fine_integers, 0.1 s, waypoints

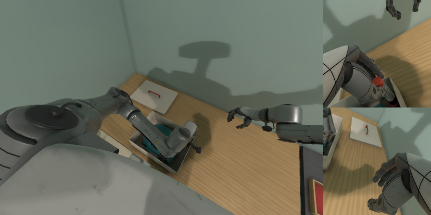R 605 -173 200, -9 5 -99, 50 86 0, 37, tips 14 24 134, 25 78 135, 6 78 135, -11 78 132. L 451 12 148, 13 -14 -98, -99 3 -14, 17, tips 15 -32 135, 25 -65 136, 7 -66 136, -11 -60 131. Base. Head 28 54. Camera 121 33 812, 52 28 -81, 47 -88 0
60491,-17329,20014,-7932,-29370,-406,3748,1422,2397,13384,2480,7773,13522,647,7759,13534,-1124,7838,13176,45138,1244,14793,21640,-22530,3011,1737,1546,-3207,13472,2550,-6477,13577,700,-6650,13573,-1117,-5952,13146,0,0,0,4887,9434

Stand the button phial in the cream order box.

60500,-17259,20004,-7906,-29381,-379,3792,1384,2363,13424,2428,7833,13592,652,7816,13542,-1121,7842,13173,45138,1244,13593,21646,-22526,3020,265,1546,-4007,13172,2421,-5949,13388,662,-6301,13471,-1120,-6022,13147,48,32,-14,4778,9417
